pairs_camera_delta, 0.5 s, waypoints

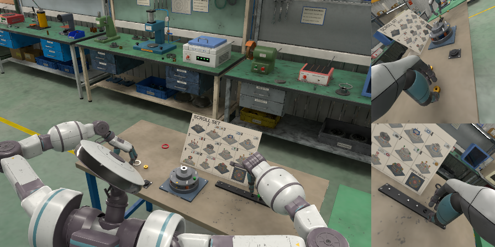R 328 306 1496, 0 87 50, 50 -43 75, 18, tips 22 39 154, 34 77 154, 9 77 154. L -338 222 1746, 1 87 50, -100 4 -5, 31, tips 21 -32 153, 34 -83 154, 9 -84 155. Base. Camera 1104, 0 -87 -50

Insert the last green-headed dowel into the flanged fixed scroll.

R: position x=+29 y=+18 z=-1 rotation rx=+0.1 ry=-0.5 rz=-0.5 grip=-1 thumb thumb_x=+0 thumb_y=+0 thumb_z=+0 index index_x=+0 index_y=+0 index_z=+0 middle middle_x=+0 middle_y=+0 middle_z=+0 | L: position x=+0 y=+0 z=+0 rotation rx=+0.0 ry=+0.0 rz=+0.0 grip=-1 thumb thumb_x=+0 thumb_y=-1 thumb_z=+0 index index_x=+0 index_y=-1 index_z=+0 middle middle_x=+0 middle_y=+0 middle_z=+0 | base forward=+0 left=+0 turn_left=+0.0
